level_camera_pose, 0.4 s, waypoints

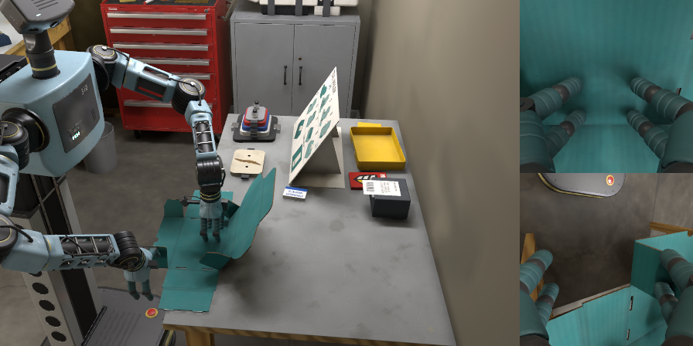R -314 1000 942, 3 88 47, 7 -47 88, 99, tips 19 -58 131, 19 57 131, -19 57 131, -19 -59 131. L -148 1010 1126, 0 100 0, 10 0 100, 42, tips 19 29 130, 19 -29 130, -19 -28 130, -19 29 130. Base. Camera 1826, 0 58 82, 100 1 0
R422750486503588547507453588099t500500500i500500500m500500500r500500500 L463752531500600500510500600042t500500500i500500500m500500500r500500500 B500500500

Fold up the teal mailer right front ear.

R423751495502599517508483598100i500501499m500502500r500501500 L463754532500600500510500600054t500505501i500495501m500494501r500505501
